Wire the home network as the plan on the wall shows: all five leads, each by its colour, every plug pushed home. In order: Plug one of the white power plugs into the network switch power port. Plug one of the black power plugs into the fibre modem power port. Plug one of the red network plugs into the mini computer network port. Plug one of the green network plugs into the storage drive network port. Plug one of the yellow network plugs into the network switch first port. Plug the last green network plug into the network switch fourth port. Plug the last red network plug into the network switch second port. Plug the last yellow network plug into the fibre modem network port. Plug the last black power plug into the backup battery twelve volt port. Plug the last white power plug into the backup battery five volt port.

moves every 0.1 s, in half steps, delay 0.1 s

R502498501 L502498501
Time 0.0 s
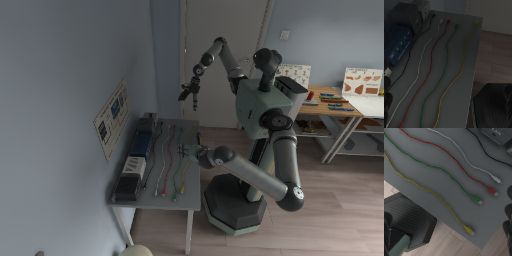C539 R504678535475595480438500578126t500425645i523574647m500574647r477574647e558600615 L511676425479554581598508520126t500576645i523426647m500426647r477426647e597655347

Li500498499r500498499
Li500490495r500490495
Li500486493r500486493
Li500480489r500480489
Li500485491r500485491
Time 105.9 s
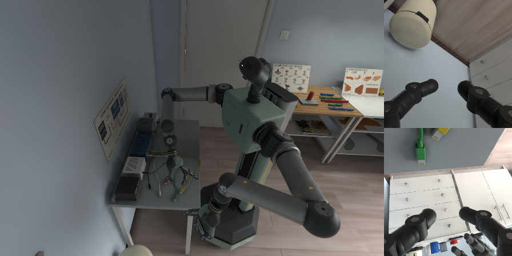C539 R495723405523576440597485518026t500477645i523603629m500521647r477603629e472655523 L519721341464590474561502421022t500520645i523398629m500481646r477398629e601636318

R483508502516496517500e492450453
R479504505514496516500e497458462
R479502505512496515500e499464468
R486502506510498512500e500472473
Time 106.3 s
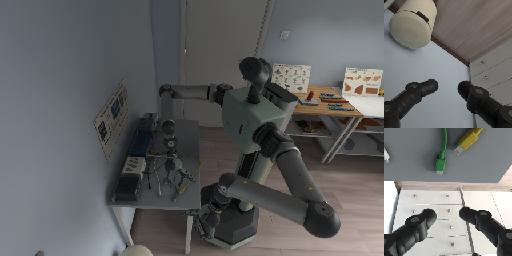C539 R491726405514586450598496520026t500477645i523603629m500521647r477603629e471644513 L519721341464590475561502421022t500520645i523398629m500481646r477398629e601636318

R490502506507500508500
R493498505504500506500
hold
R501498503
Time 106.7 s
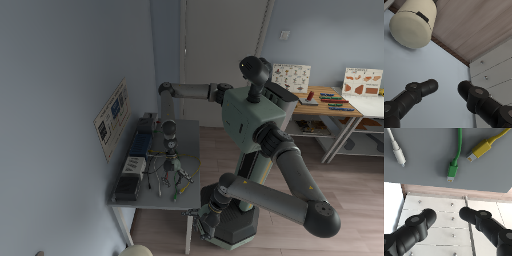C539 R488727406508589455598502521026t500477645i523603629m500521647r477603629e471640510 L519721341464590475561502421022t500520645i523398629m500481646r477398629e601635318

hold
hold
R499516502
R499534502
R499548502
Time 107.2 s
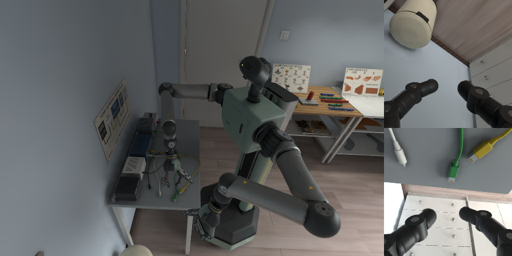C539 R487728406508589455598502521026t500477645i523603629m500521647r477603629e471641510 L519721341464590475561502421022t500520645i523398629m500481646r477398629e601635318

R499552502500500500500
R501550503
R501542503
R501532503e501514489
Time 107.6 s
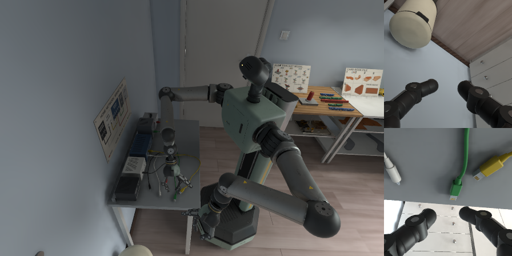C539 R487739406508589455598502521026t500477645i523603629m500521647r477603629e471648508 L519721341464590475561502421022t500520645i523398629m500481646r477398629e601635318

R502524501
R501510503
hold
hold
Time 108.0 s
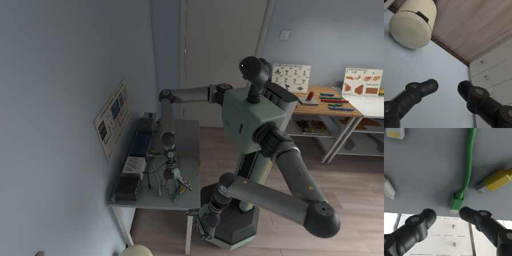C539 R487744406508589455598502521026t500477645i523603629m500521647r477603629e471650507 L519721341464590474561502421022t500520645i523398629m500481646r477398629e601636318

hold
R502498501t500502500m500498500
R504500500t500503499m500495498
R507504499t500511496i500497502m500484494r500497502
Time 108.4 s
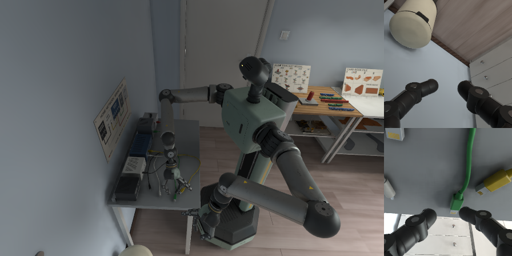C539 R487744406508589455598502521024t500478645i523603629m500520647r477603629e471650507 L519721341464590475561502421022t500520645i523398629m500481646r477398629e601636318

R508504497t500502499i500499500m500497499r500499500
R508504497t500508498i500498501m500490497r500498501
R507504499t500496502i500503498m500508503r500503498
R509506500i500502499r500502499
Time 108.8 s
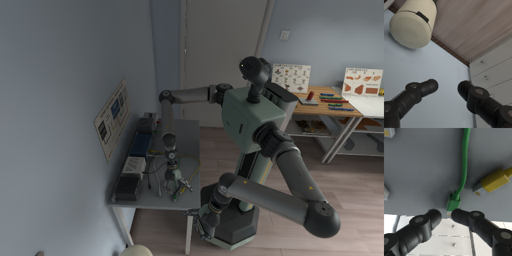C539 R489746405508589455598502521007t500485643i523600631m500510643r477600631e472651506 L519721341464590475561502421022t500520645i523398629m500481646r477398629e601636318

R510506498
R508504497
R507506499
R506506501
